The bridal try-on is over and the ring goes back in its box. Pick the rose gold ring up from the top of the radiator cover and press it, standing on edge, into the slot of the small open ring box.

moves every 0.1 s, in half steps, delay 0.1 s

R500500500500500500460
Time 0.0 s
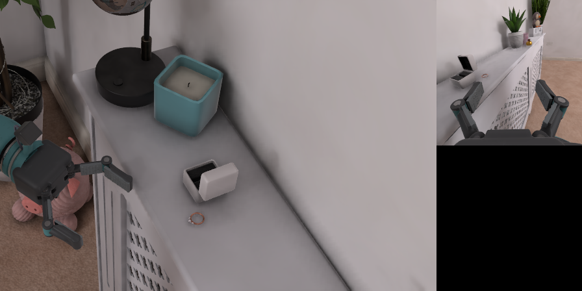C549 R481702392584507447446511416096e424676329

R506498499500494500460
R514492499500486502460
R526488498500474502500
R536488498500462502460
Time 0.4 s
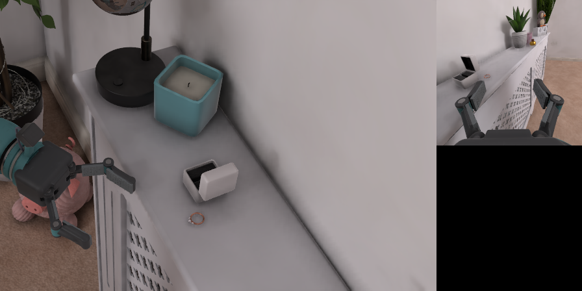C549 R483701392588508453452511413082e424676327

R545488498498454502475
R549490501496448501500
R548492502494446499500
R539496502491448498500
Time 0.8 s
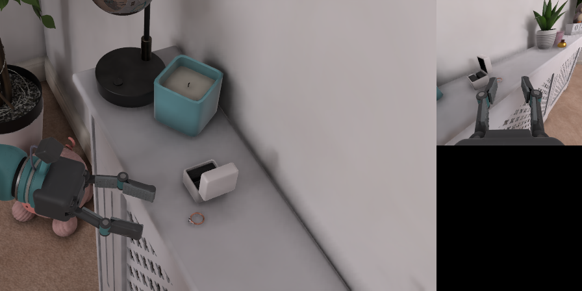C549 R493699392598508484483509402048e420681310

R533498503489452498500
R530500506490458500500
R526500507493462504500
R520500508495464505500
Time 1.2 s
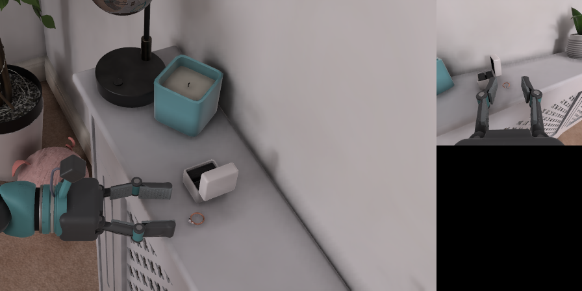C549 R500698393599508515515502401048e406688296

R516498507497468505500
R515498505498474502500
R513498505498480502500
R511500504498484502500
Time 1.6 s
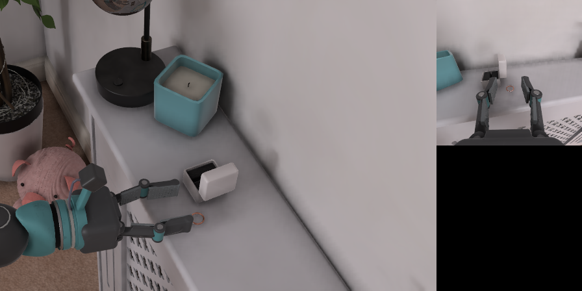C549 R504698394593511535535500406048e389692299

R509500502500490500500
R506498501
R504500501500498500500
hold
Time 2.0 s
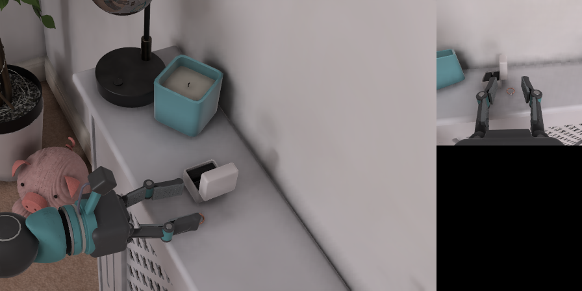C549 R506698395591511540541500409048e384692303

R500500500
hold
hold
R506506501500500500483
R511514502
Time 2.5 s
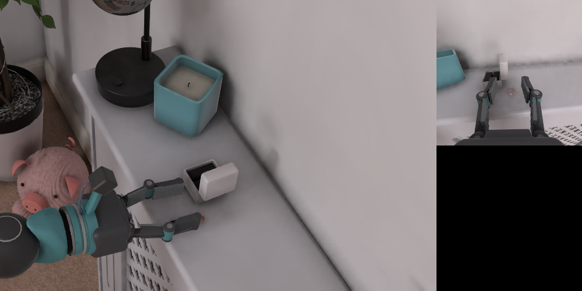C549 R506698395591511541541500409048e383692304

R515524505
R517530504
R513528503
R504518501
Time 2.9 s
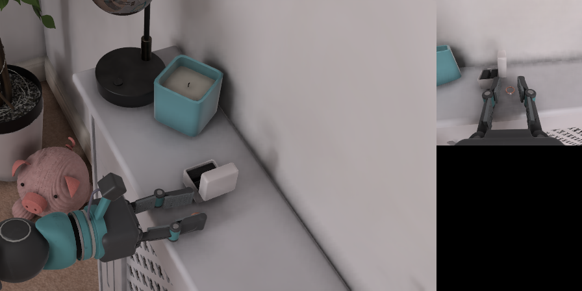C549 R509702395590511541541500409031e384690307

R500512500
R500508500
hold
hold
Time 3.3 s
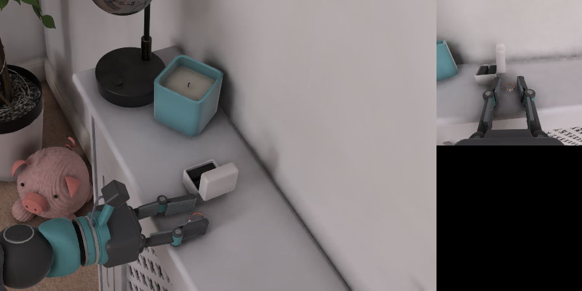C549 R509705396591511541541500409031e384690308

hold
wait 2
R502502500500500500490
R502502500500500500490
R502502500498500502490
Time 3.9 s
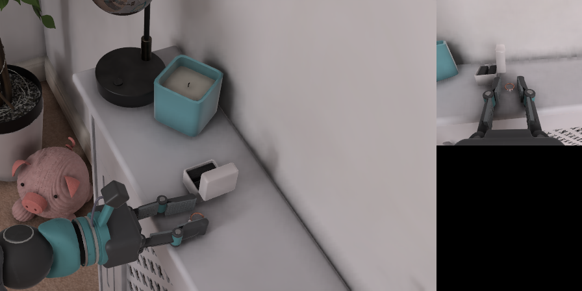C549 R509705396591511541541500409031e384690308

hold
R500504500500500500500
R500504500500500500490
hold
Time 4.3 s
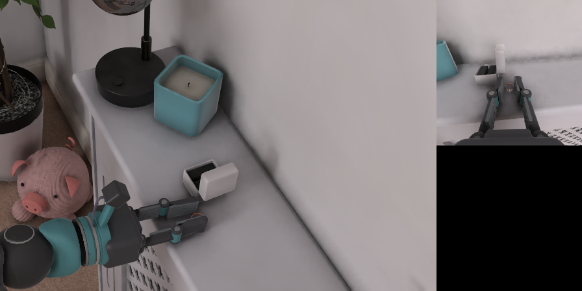C549 R509705396591511541541500409021e384690308

hold
hold
hold
R498492500506502501504
R496482501515504503500
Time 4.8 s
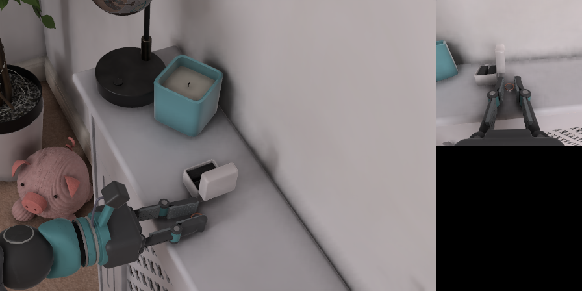C549 R509705395591511541541500409019e384690308

R494478499526508507500
R492482500538512512500
R491486498549518518500
R491488498554520521500
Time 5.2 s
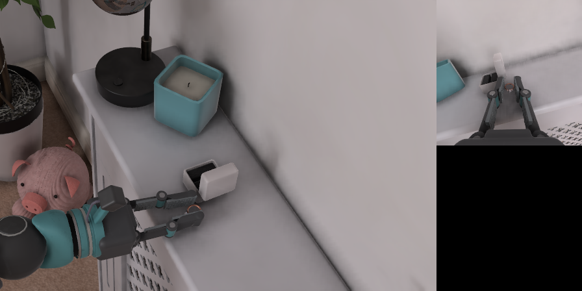C549 R508701395593508537534524409019e387690305

R494490499554522523500
R492492500555522525500
R492494500555522527500
R490492500555522527500
